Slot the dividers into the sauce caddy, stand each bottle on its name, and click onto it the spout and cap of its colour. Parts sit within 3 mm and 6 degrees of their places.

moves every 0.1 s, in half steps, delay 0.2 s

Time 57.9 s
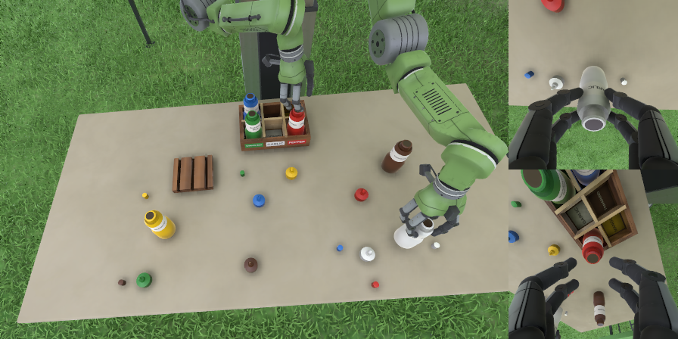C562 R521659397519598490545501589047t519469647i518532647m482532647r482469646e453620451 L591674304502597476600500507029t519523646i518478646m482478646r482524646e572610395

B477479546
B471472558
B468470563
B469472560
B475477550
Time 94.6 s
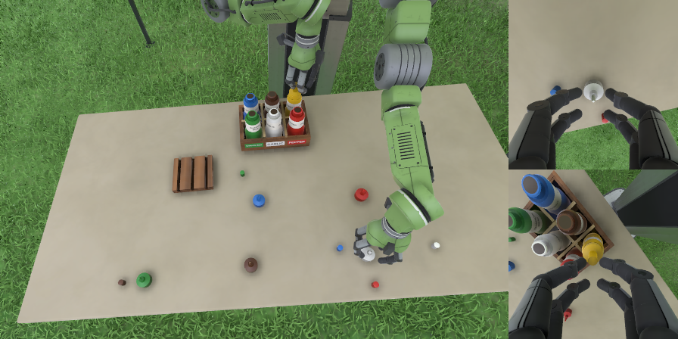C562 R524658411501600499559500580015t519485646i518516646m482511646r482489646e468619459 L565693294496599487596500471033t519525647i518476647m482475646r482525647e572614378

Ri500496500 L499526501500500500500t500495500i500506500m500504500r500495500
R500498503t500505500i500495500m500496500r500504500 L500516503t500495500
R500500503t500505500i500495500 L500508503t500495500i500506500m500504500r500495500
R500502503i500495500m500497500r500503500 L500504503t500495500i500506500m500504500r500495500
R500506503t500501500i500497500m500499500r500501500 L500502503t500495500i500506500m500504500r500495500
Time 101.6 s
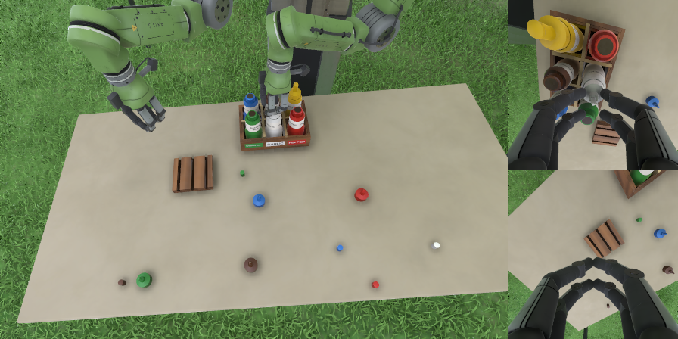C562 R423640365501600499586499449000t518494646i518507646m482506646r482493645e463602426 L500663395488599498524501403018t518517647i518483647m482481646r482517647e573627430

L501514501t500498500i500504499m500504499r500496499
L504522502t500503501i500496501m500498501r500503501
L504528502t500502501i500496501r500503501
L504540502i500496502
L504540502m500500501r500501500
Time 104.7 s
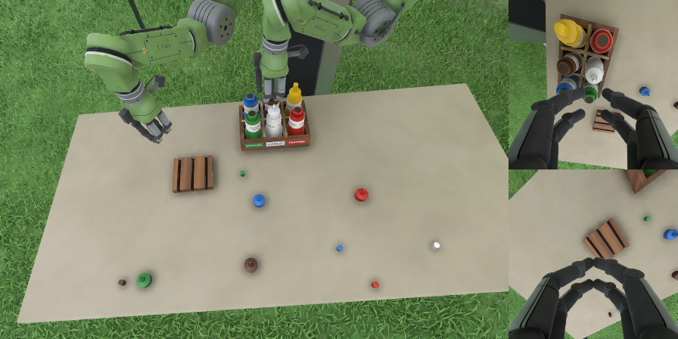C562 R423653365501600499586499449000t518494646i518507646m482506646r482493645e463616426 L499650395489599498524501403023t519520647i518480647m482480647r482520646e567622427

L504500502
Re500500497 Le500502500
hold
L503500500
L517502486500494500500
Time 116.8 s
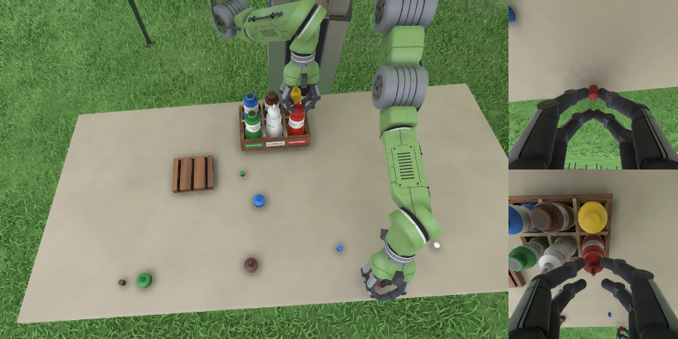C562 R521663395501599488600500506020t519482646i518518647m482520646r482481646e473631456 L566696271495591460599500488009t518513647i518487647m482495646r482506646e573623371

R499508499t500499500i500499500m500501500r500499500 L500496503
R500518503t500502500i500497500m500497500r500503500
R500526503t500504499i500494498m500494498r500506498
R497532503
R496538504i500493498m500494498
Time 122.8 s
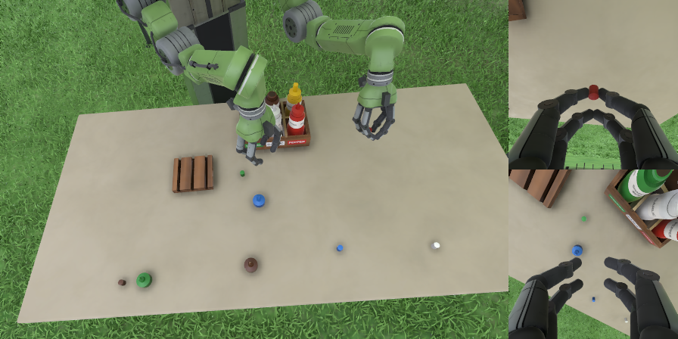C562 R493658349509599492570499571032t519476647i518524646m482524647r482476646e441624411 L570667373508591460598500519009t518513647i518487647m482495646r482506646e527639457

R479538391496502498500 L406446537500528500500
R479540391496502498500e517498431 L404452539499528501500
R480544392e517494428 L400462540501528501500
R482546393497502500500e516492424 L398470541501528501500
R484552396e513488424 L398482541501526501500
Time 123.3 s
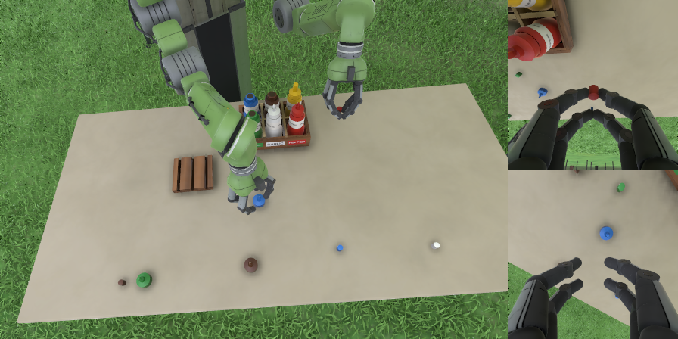C562 R487667320509599492571499570032t519476647i518524646m482524647r482476646e447625394 L546654382499591459600499495009t518513647i518487647m482495646r482506646e519638466

R486556398496502498500 L404494539501526501500
R490564408496502498500 L421506533501522501500
R491570421 L440512527500518503500
R496566443497502500500 L467510515
R501556466
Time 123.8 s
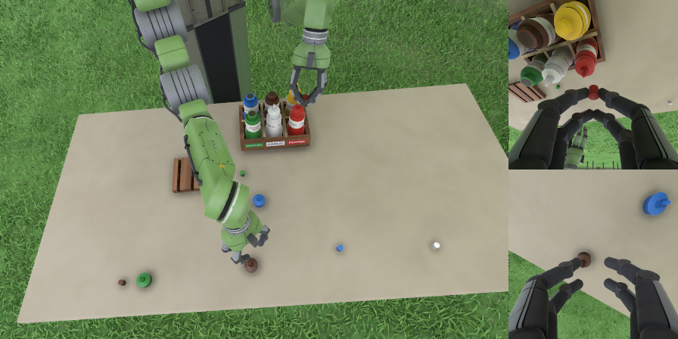C562 R483683294509599491572499569032t519476647i518524646m482524647r482476646e450621374 L523652391491591461597499475009t518513647i518487647m482495646r482506646e514637477

R503534486 L498500504
hold
hold
hold
hold
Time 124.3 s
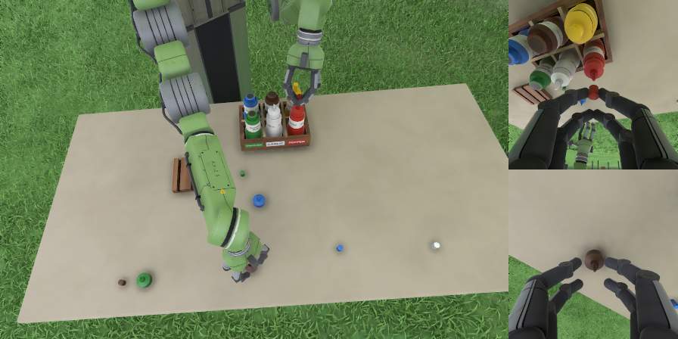C562 R483692287509599491573500569032t519476647i518524646m482524647r482476646e451618365 L520653392489591461596500472009t518513647i518487647m482495646r482506646e513638480

hold
R503498503 L501500501
L501500501
L501500501
hold
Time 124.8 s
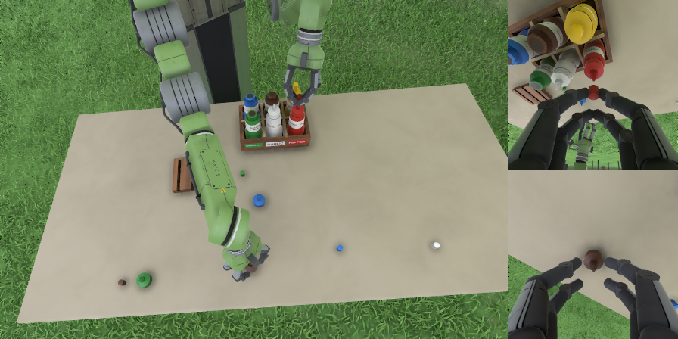C562 R483692287509599490573500569032t519476647i518524646m482524647r482476646e452619366 L520653392488591461596500472009t518513647i518487647m482495646r482506646e513638480

hold
L500508503
L500518506
L500522506499500499500
L498520504
L500518503
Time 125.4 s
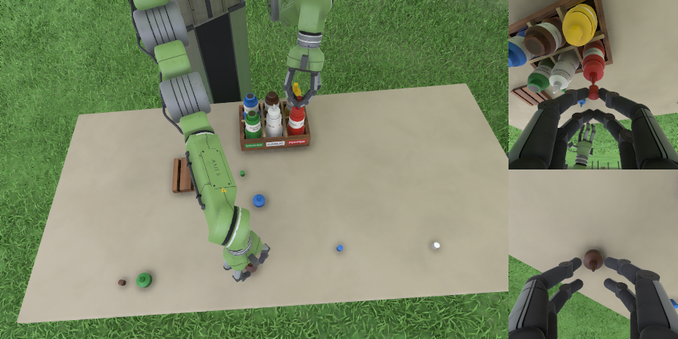C562 R483692288509599490573500569032t519476647i518524646m482524647r482476646e452619366 L520655393489591461596500472009t518513647i518487647m482495646r482506646e513638481

R500500503 L501518501t500495498i500509497m500507497r500493497
R501514501 L501514501t500498499i500503499m500503499r500498499
R501528501499500499500 Lt500501500i500499500m500499500r500501500
R500536503 L499500501t500501500i500499500m500499500r500501500
R499534501t500503500i500497500m500497500r500503500 Lt500502500i500498500m500498500r500502500
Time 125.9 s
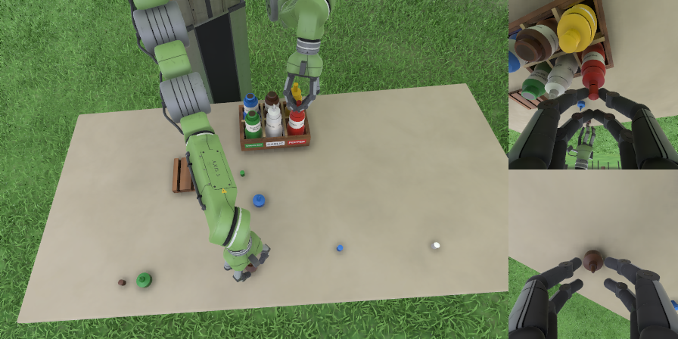C562 R483694288509599490572500569032t519476647i518524646m482524647r482476646e452619366 L521660393489591461596500472010t519513647i518487647m482494647r482507647e512640483

R499524501t500505500i500495500m500495500r500505500 L499498501t500503500i500498500m500498500r500502500
R500514503t500505500m500495500 L500496503t500506500i500494500m500493500r500507500
R500508503t500505500i500495500m500495500r500505500 L500490503m500489500r500510500
R500504500t500505500i500495500m500495500r500505500 L500482503t500496500i500505500m500504500r500496500
R499502501t500505500i500495500m500495500r500505500 L500476503i500506500m500505500r500495500
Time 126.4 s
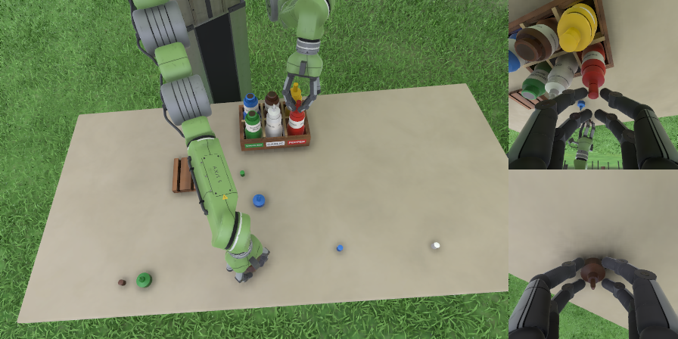C562 R483702288510599490573500569023t519481647i518520646m482520647r482480646e452620365 L520660393489591461596500472019t518518647i518483647m482490647r482511647e512640483

R498502504t500501500i500499500m500499500r500501500 L501476504m500506500r500495500
R498504504t500504498i500495498m500494498r500505498 L500482503t500494499i500507499m500506499r500494499
Rt500507497i500490496m500489496r500510496 L500490503t500494500i500507500r500495500
R500504503m500489496 L499494501i500506500
R500504503 L500496503t500495500i500506500
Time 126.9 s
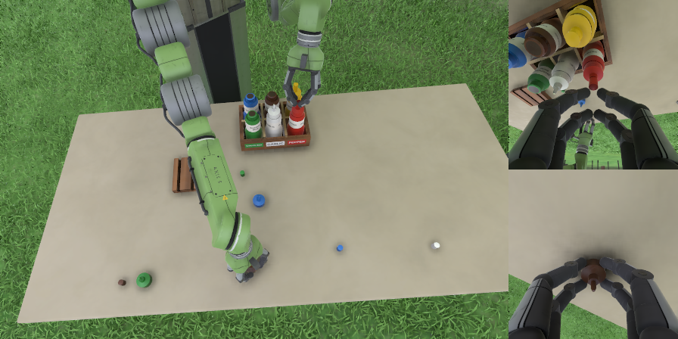C562 R483702287510599489573500569018t519484647i518517646m482518647r482483646e452619364 L521655393489591460596499472006t519511647i518489647m482493647r482508647e513638482

L500500503t500499500i500503499m500503499r500496499
R500498506 L500504503t500495498i500508497m500509497r500491496
R500482511500498500500 L500506500t500493496i500511494m500513494r500487494
R501464518500496500500 L499506501t500495498i500507497m500509497r500492497
R505444534500490500500 L499512501t500497499i500505498m500507497
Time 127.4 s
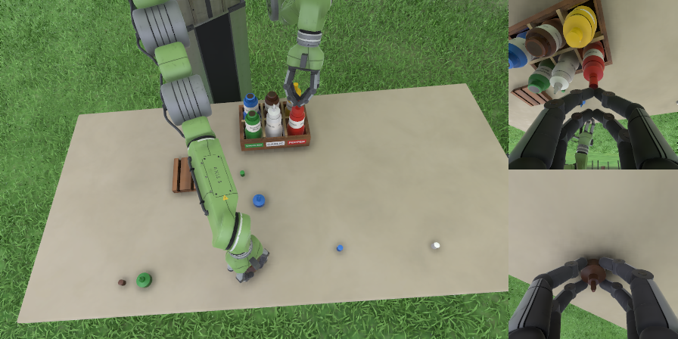C562 R484702288510599490572500569016t519484646i518517646m482517646r482483646e452619364 L521655393489591461596500472000t519507647i518494647m482494647r482506647e513638482

R508434555500486500500 L498522504t500497499r500493497
R511430575500484500500 L501532504i500503499m500506497r500493497
R515432588501484501500 L501540504t500496498
R517440594501482501500 L503538503501500501500t500492496i500505499m500511494r500489494
R519448598501480501500 L503532503t500491496i500505500m500512494r500488494
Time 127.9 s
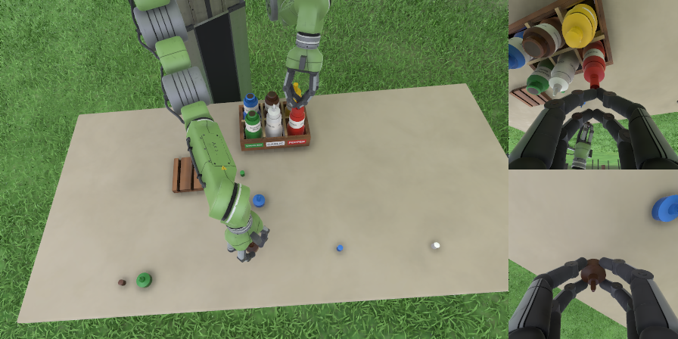C562 R485687300511599490565500576016t519484646i518517646m482517646r482483646e450625376 L520656393489591460596499472000t518509647i518498643m482494647r482506647e512639482

R520454602503480500500 L506512503
R520456605503480500500 L506492503t500490497i500505501m500512495r500488495
R519456604501480501500 L513476502501498501500i500506500
R516454607501480501500 L518468499500494500500
R514452608503480500500 L537472495501488499500i500508497
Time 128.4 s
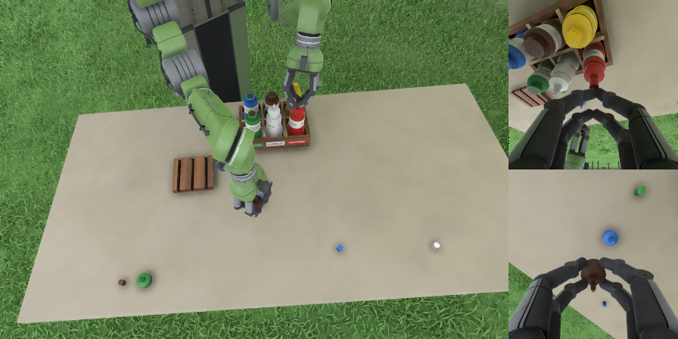C562 R489674326513599491552501586016t519484646i518517646m482517646r482483646e445629396 L521655393489591461596500472000t518508647i518497645m482494647r482506647e513639481

R513450606503480500500 L554482490506484497500
R511452605503480500500 L578494484509480497500
R511456605503480500500 L594502480510476499500
R510460606501480501500 L602510480510474499500
R507464609501480501500 L604512481509474497500t500494498i500504499m500508497r500492497
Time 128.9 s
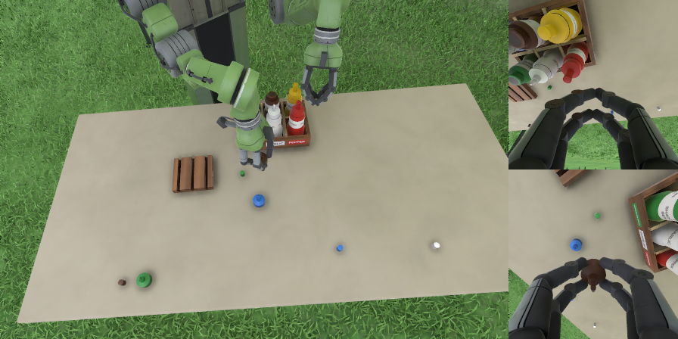C562 R492662353514599494536501593016t519484646i518517646m482517646r482483646e439627412 L535651390495593464599500485000t518508647i518497645m482494647r482506647e515636474

R507470612503480500500 L602512483509474497500t500496497i500502499m500506497r500494497
R507476615503482500500e458482537 L602512489510474499500
R510484615503482500500 L601510496510476499500t500496497r500494497
R511490613501482501500 L599508505507476499500m500506497
R514498608501482501500 L593504522507478499500
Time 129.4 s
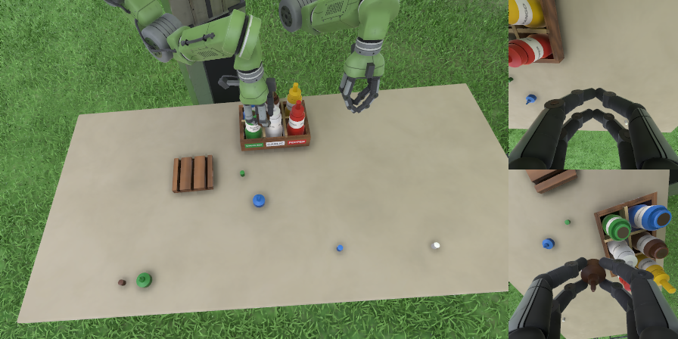C562 R495653381514599496521501598016t519484646i518517646m482517646r482483646e430623424 L562654386501596473600501507000t518509647i518497645m482494647r482506647e524632461

R517504599503480500500 L587496536507478499500t500496498r500494497
R522522590503480500500 L582490549508478500500i500502499m500505497r500495497
R526536580503478500500 L578488553508478500500
R525542564503480500500 L564488547507482502500
R519538549501484499500 L546492537506488500500i500501500m500505498
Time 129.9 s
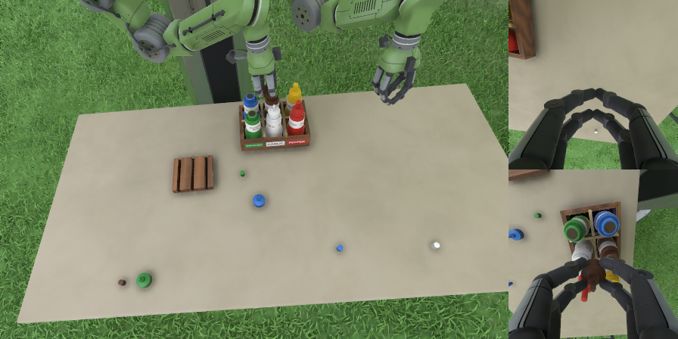C562 R499655406514599498504501600016t519484646i518517646m482517646r482483646e422624425 L585654394505598480596501527000t518509647i518497645m482494646r482506647e533628456

R508524526 L523494522
R501508510500496500500 L505498509501498499500
R497500503
Lm500505498r500496498
hold
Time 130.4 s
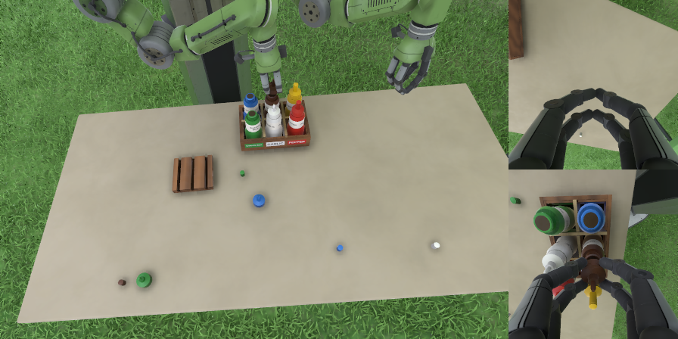C562 R503662414514599500494501600016t519484646i518517646m482517646r482483646e423628423 L594653400506598484594500534000t518509647i518496645m482494646r482506646e538625456

Lt500497498
Lm500504498
R497500500
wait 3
R496508501
R494518500501500499500
R494522500
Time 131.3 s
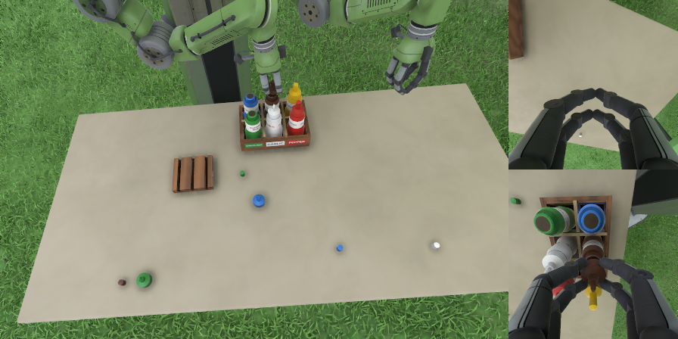C562 R503662414514599500494501600016t519484646i518517646m482517646r482483646e423628423 L593653400506598484594500534000t518509646i518496645m482494646r482506646e538625456

R494520500 L499498501r500496498
R497518500
R499518501t499504498i501494498m501493497r501507498
R499514501t500502499i500498499m500498499r500502499
R499508501t500499500i500501500m500501500r500499500
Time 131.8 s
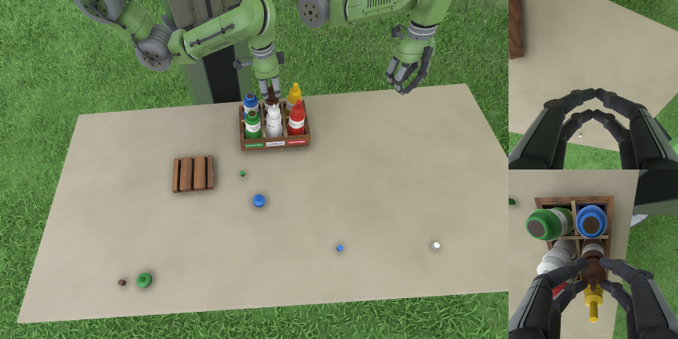C562 R502667413514599501494500600016t519484646i518517646m482517646r482483646e421631424 L594653400506598484594500534000t518509646i518496645m482494646r482506646e538625456

Rt500499500i500501500m500501500r500499500
Rt500498500i500502500m500502500r500498500
R499498501t500497500i500502500m500502500r500498500 Lm500503498
R499496501t500494500i500505500m500505500r500495500
R499486501i500506500m500505500r500495500 Lr500497498
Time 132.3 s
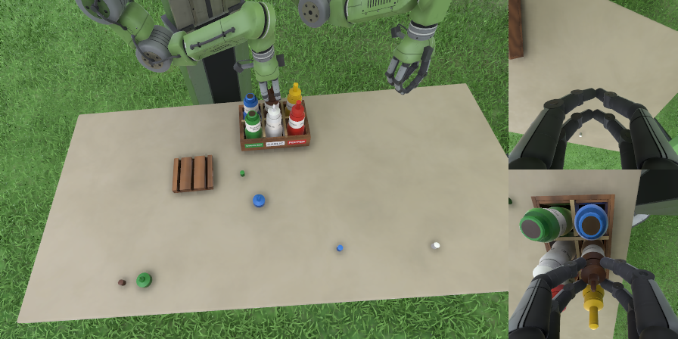C562 R502669413514599501494500600020t519483646i518518646m482519646r482482646e421632424 L594653400506598484594500534000t518509646i518496645m482494646r482506646e538625456

R499476501t499503500i500498500m500497500r500502500
R501472501t499503499m500496499
R507476502t500507499i500490498m500490498r500509498
R518486502t500502500i500498500m500498500r500502500 Lt500499500i500497502m500498501r500502501
R527494502t500500501i500499500r500501500
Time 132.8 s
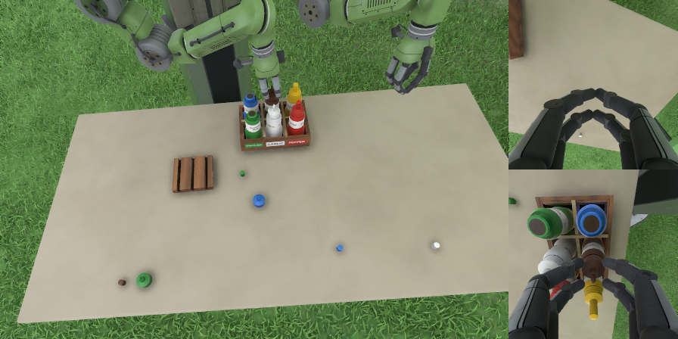C562 R502665414515599501494500600024t518481646i518520646m482520646r482480646e422630424 L594653400506598484594500534000t518509646i518496645m482493645r482507645e538625456

R520500503t500503499i500495499m500496499r500505499 Lt500498500
R507504502t500499500i500500501m500500501r500499500 Lm500500501r500500501
R499512501t500504499i500495499m500495499r500504499 Lt500497500m500501500r500499500
R497522500t500499501i500502501m500502501r500498501 Lt500499499i500504498m500503498r500497498
R497528500t500501500i500498499m500498499r500502500 Lt500495497i500510495m500508495r500491495
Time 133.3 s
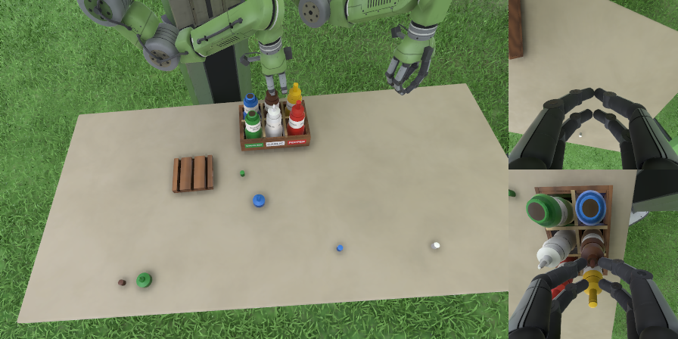C562 R507664414514599501494500600014t518484645i518514645m482515645r482485645e427630423 L594653400506599484594500534000t518508647i518493647m482492646r482508646e538625456

R496538498t500504499i500493499m500493498r500507498 Lt500494497i500511495m500509496r500491496
R497538500i500492498m500492497r500508497 Lt500497499i500505498m500504499r500496499
R496532498 Lt500498500i500503499m500502500r500498500
R496512498t500503500i500495501m500500499r500501500 Lt500498499m500502499r500498499
R496490498t500499501i500501502m500508502r500493502 Lt500498499
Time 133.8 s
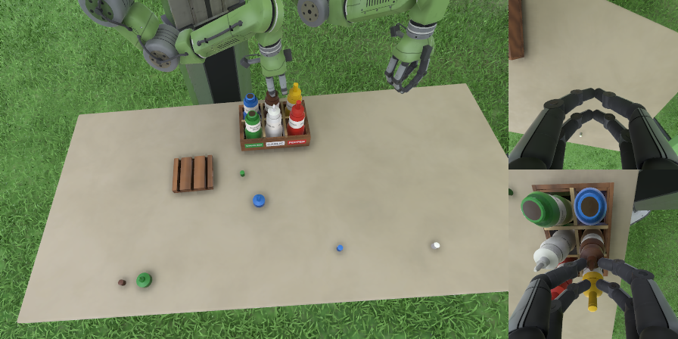C562 R507665414515599500494501600014t518484645i518514644m482510644r482490644e427631423 L593653401506598484594500534000t518507646i518495646m482494645r482506645e538625456

R496466498t500496501i500505502m500512503r500489503
R496446496500502497500t500495501i500507502r500489503
R490446487500508497500i500505501r500493502
R485458473500514497500t500499501m500503501
R480472450500522497500
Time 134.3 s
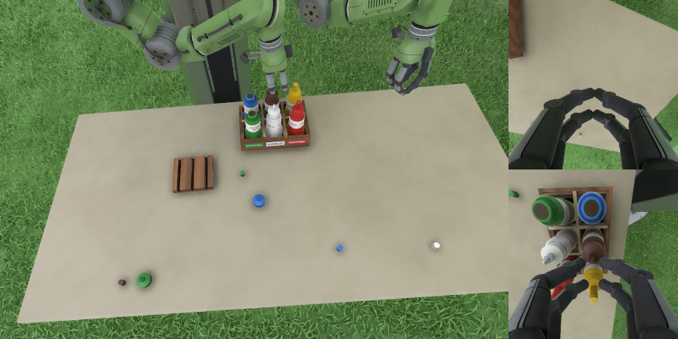C562 R507660413514599501495500600020t518481646i518517646m482517646r482483646e428628423 L594653400506599484594500534000t518508646i518495646m482493645r482507646e538625456

R478484427500526497500 Lr500497499
R474498409499530496500e494496508 Lm500503499e500502500
R469510397497532497500 L496500498t500498499
R467520393497534497500 L475508488500504500500t500503500i500497500m500498500r500502500
R469524392497534497500 L450516473500510500500t500512500i500487501m500488501r500512501
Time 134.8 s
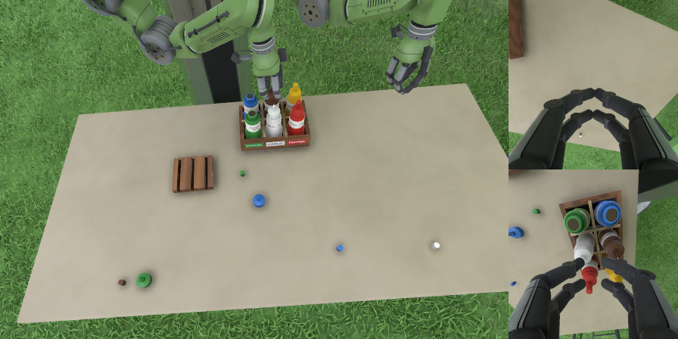C562 R502653399517599498514499599023t518480647i518520646m482520647r482480647e426625424 L594653400506598484594500534000t518508646i518495646m482493645r482507646e538625456

R469528392497534497500 L426526457500516500500t500517500i500480501m500482501r500518501
R470532390497536497500 L414530447500520500500
R473536390497536497500 L404534442500522500500
R477536392496536496500 L403536441501522501500
R480536392494538497500 L402536444501522501500
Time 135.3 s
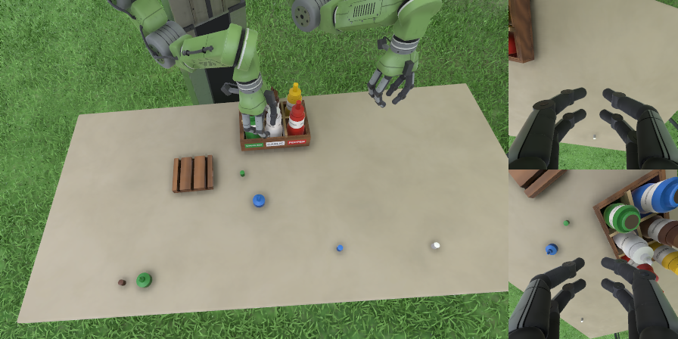C562 R494660370518598492543499590023t518480647i518520646m482520647r482480647e431629423 L580658392504599484597500524028t518523646i518479647m482479646r482521647e532629455

R480536392494538497500 L404536442500522500500
R472532397494538497500 L404534442500522500500t500499500i500500499
R457530406494538497500 L404532442499522501500
R439524415494538497500 L404530442499522501500
R424520426494540497500 L402530444499522501500
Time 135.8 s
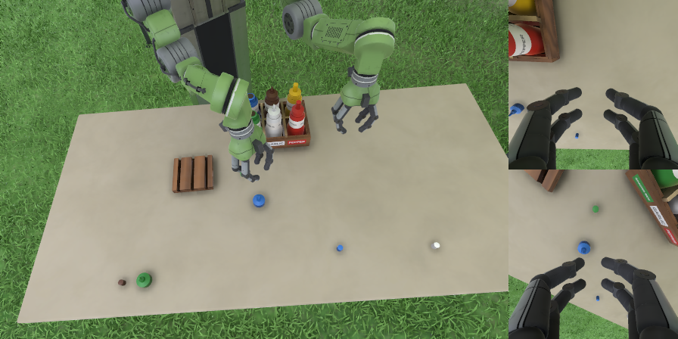C562 R488669342517597485570499572023t518480647i518520646m482520647r482480647e438634413 L556668377502599485600499505034t518525646i518475647m482475647r482525647e525634452

R415514434496540498500 L401528442501522501500
R414514438494540500500 L401526442500522500500
R414512438494540500500 L402526444499522501500
R412514443494540500500 L401526445499520501500
R408512444494540500500 L401526445499520501500
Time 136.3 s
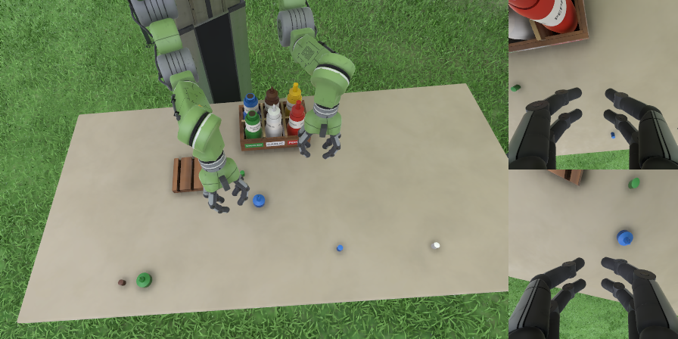C562 R469674322512596476590499544023t518480647i518520646m482520647r482480647e437636407 L530675361499599486599499486033t518525646i518475646m482475647r482525647e519634444

R405512447494540500500 L401526445499520501500
R404514451494540500500 L402524447499520501500
R404516456493540501500 L405524447500520500500
R401518459494540503500 L418526451500518500500
R401516459494540503500 L437528457499516501500
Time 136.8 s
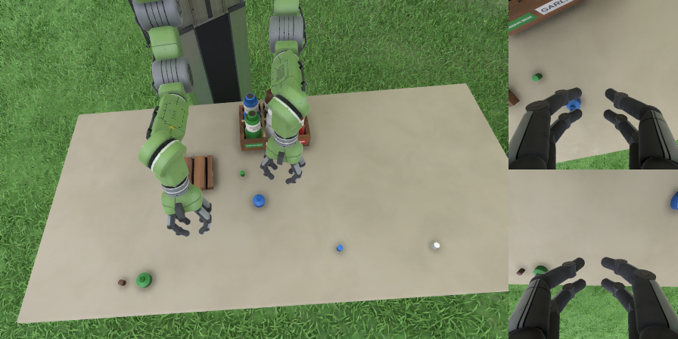C562 R445678307504595470600499509023t518480647i518520646m482520647r482480647e434637401 L505683347496599487595500468033t518525646i518475646m482475647r482525647e511631432

R403516459496540501500 L461534468499512501500
R405514461494540503500 L479534478499510501500
R408514461494540503500 L493522490
R412514459494540503500
R415516457496540504500
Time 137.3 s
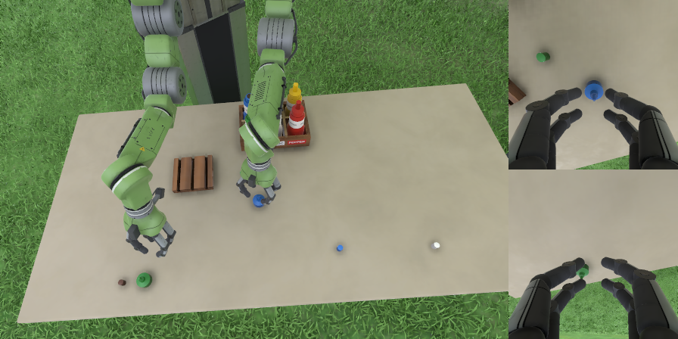C562 R419683296492594467597499474023t518480647i518520646m482520647r482480647e429636393 L489691336495599488590500456033t518525646i518475646m482475647r482525647e505624420

R419520453496540504500
R429528446496538504500
R439534442496538504500
R458532444496534504500
R476526454497526503500
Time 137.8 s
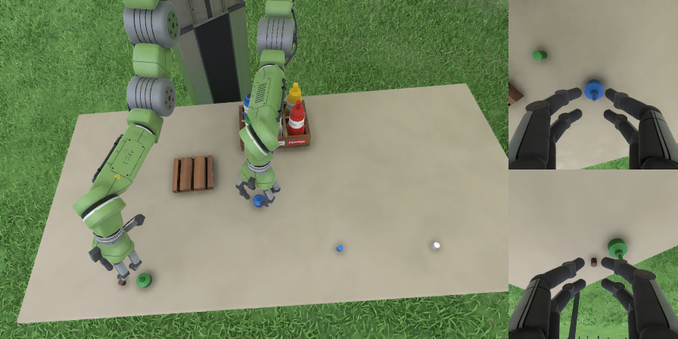C562 R397689284478593469581500442023t518480647i518520646m482520647r482480647e424632379 L489692336494599488589500455033t518525646i518475646m482475647r482525647e505624420

R492514474497514503500
hold
hold
R503496503
hold
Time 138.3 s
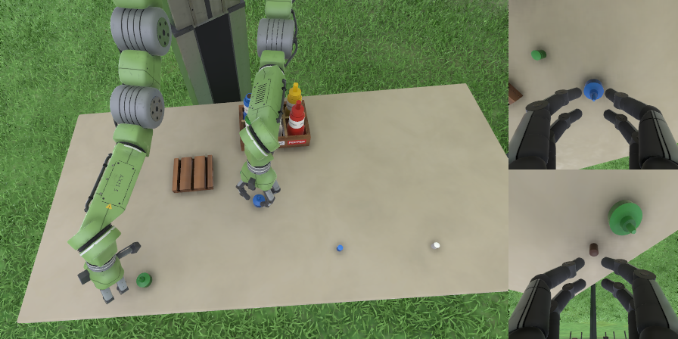C562 R390695274470592473569501427023t518480647i518520646m482520647r482480647e422625367 L489692336494599488589500455033t518525646i518475646m482475647r482525647e505624420

L499502501
L501516501
L503530503
L503538503
L500536503499500501500t500498500i500502500m500503500r500497500
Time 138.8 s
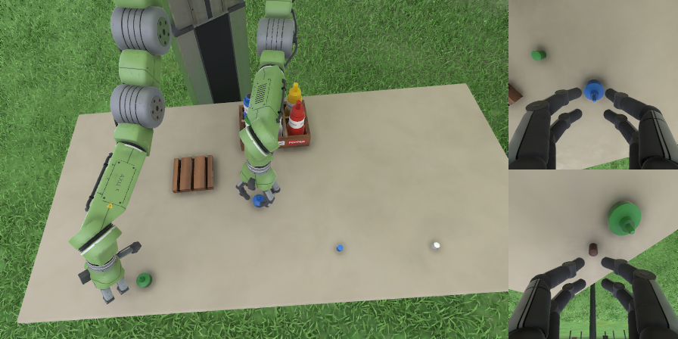C562 R390695274470591472569500428023t518480647i518520646m482520647r482480647e422625367 L489694336494599488589500455033t518525646i518475646m482475647r482525647e505624420

L500524503t500496500i500504500m500505500r500495500
L501514504r500495500
L501508504t500496500i500504500m500505500r500495500
L501506504t500496500i500504500m500505500r500495500
L501502501t500496500i500504500m500505500r500495500
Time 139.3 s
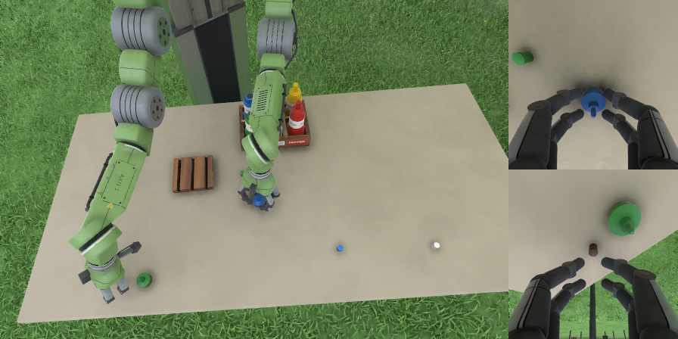C562 R390695274470591472569500428023t518480647i518520646m482520647r482480647e422625367 L489702336494599488589500455027t518521646i518478646m482479647r482521647e505624419

L500502503t500496500i500504500m500502500r500495500
L500502503t500499500i500501500m500502499r500498499
Lt500496498i500506498m500508497r500493497
L501504504t500494498i500509497m500512496r500490496
Lt500494498m500511496
